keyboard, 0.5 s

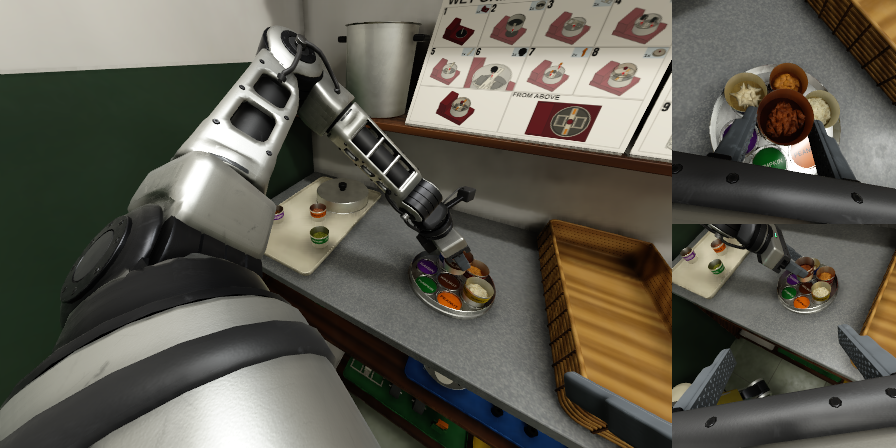R 251 208 61, -9 65 76, 99 1 11, 110. L 276 376 365, 62 78 11, 17 0 -98, 55. Base. Camera 480, 0 62 79, 100 0 0

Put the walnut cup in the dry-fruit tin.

L> d2 f1 s1 e1 x6
